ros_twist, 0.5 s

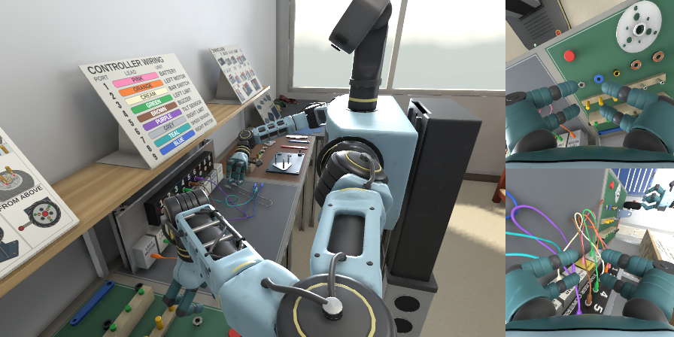R 461 -185 152, 1 88 -48, -13 48 87, 26, tips 19 -21 109, 19 21 109, -19 21 109, -19 -21 109. L 328 328 172, 0 0 -100, 39 92 0, 26, tips 19 21 109, 19 -21 109, -19 -21 109, -19 21 109. Base. Camera 100 666 660, 28 -85 -44, -96 -29 -4

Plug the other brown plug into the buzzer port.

right_twist: {linear: {x: -0.049, y: 0.221, z: -0.031}, angular: {x: -0.69, y: -0.97, z: 0.86}}
right_gripper: {position: 0.026}
right_thumb: {thumb_x: 0.000, thumb_y: 0.000, thumb_z: 0.000}
right_index: {index_x: 0.000, index_y: 0.000, index_z: 0.000}
right_middle: {middle_x: 0.000, middle_y: 0.000, middle_z: 0.000}
right_ring: {ring_x: 0.000, ring_y: 0.000, ring_z: 0.000}
left_twist: {linear: {x: 0.001, y: 0.001, z: 0.000}, angular: {x: 0.00, y: 0.00, z: 0.00}}
left_gripper: {position: 0.027}
left_thumb: {thumb_x: 0.000, thumb_y: 0.000, thumb_z: 0.000}
left_index: {index_x: 0.000, index_y: 0.000, index_z: 0.000}
left_middle: {middle_x: 0.000, middle_y: 0.000, middle_z: 0.000}
left_ring: {ring_x: 0.000, ring_y: 0.000, ring_z: 0.000}
cmd_vel: {linear: {x: 0.000, y: 0.000}, angular: {z: 0.000}}
